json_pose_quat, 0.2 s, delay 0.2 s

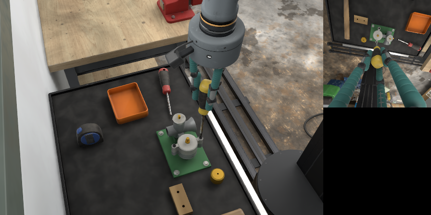R 615 30 1211, 1 -1 -100, 81 -59 1, 31. Base. Camera 850 457 1775, -18 -60 -78, -95 32 -2
{"arm": {"position": [0.615, 0.030, 1.211], "rotation": [0.008, 0.892, 0.451, 0.000], "gripper": 0.031}, "base": [0.000, 0.000, 0.000]}

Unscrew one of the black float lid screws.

{"arm": {"position": [0.614, 0.031, 1.204], "rotation": [0.008, 0.912, 0.411, -0.001], "gripper": 0.001}}
